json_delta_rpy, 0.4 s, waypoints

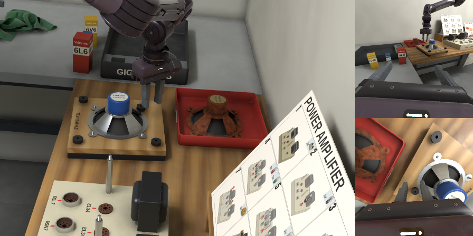R 516 -240 87, 0 0 -100, -99 13 0, 31. L 408 350 162, 38 -91 -15, -93 -37 -8, 110. Base. Camera -425 -1094 840, 66 53 -53, 67 -73 10

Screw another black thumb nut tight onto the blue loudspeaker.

{"right": {"position": {"x": -9.3, "y": -36.2, "z": 3.9}, "rotation": {"roll": 0.1, "pitch": -0.4, "yaw": 52.0}}, "left": {"position": {"x": -0.4, "y": -0.3, "z": 0.3}}, "base": {"forward": 0.6, "left": 0.3, "turn_left": 0.0}}
